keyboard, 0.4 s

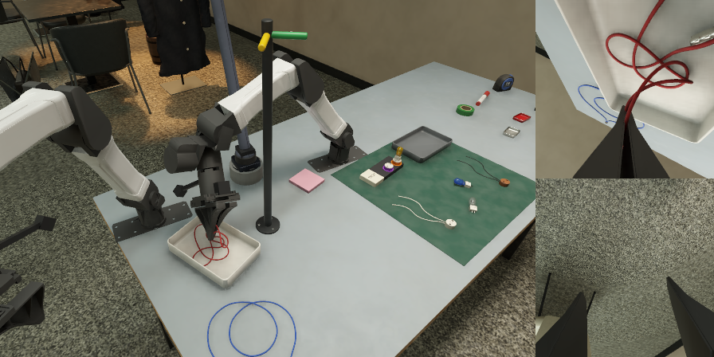R -392 510 296, 1 98 -21, 99 -4 -15, 75. L -132 605 543, 16 73 -66, 78 32 54, 1. Camera 673, 0 63 78, 100 0 0

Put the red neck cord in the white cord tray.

L> a7 f25 w8 i2 q8 j14 x1
